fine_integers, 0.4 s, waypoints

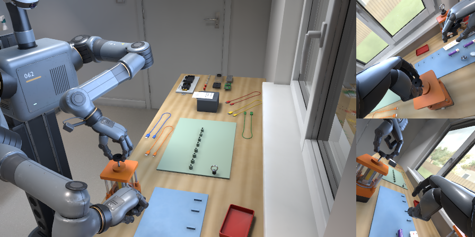R 694 -183 177, 4 49 -87, 8 86 50, 18, tips 17 23 123, 26 70 125, 6 44 75, -13 40 67. L 514 -62 215, 1 0 -100, -87 -50 -1, 24, tips 17 -27 123, 25 -68 125, 6 -67 124, -14 -43 56. Base. Camera 1133 -595 797, -50 71 -49, 83 56 -3
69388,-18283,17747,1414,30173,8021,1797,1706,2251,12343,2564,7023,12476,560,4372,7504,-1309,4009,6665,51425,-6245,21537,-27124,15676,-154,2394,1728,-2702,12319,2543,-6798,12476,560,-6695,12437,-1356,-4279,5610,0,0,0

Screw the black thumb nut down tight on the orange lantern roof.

69379,-18283,17759,1415,30172,8020,1787,1714,2273,12342,2556,7044,12479,560,4375,7560,-1310,4009,6712,51342,-6356,21389,-27123,15685,-141,890,1725,-3696,12120,2542,-6093,12276,560,-6293,12336,-1340,-4236,5647,4,8,-1
